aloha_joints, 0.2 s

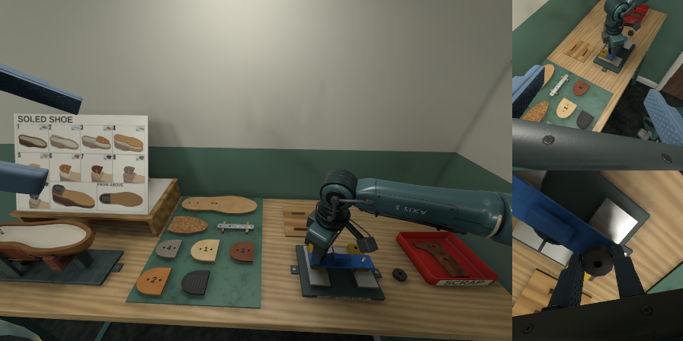R joints 88 27 -98 99 -95 81 -166, 451 -76 90, 2 0 -100, -85 53 -2, 31. L joints 42 80 33 134 -50 89 4, 245 238 466, 56 -61 -56, -82 -53 -23, 110. Torso joints 463. Base. Camera 117 19 532, 83 17 -54, 21 -98 0
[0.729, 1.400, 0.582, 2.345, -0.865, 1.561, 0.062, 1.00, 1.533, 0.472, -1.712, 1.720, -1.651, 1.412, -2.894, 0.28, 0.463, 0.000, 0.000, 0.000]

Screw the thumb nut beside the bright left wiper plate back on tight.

[0.729, 1.400, 0.582, 2.345, -0.864, 1.561, 0.063, 1.00, 1.530, 0.470, -1.713, 1.716, -1.649, 1.413, -2.898, 0.00, 0.463, 0.000, 0.000, -0.001]
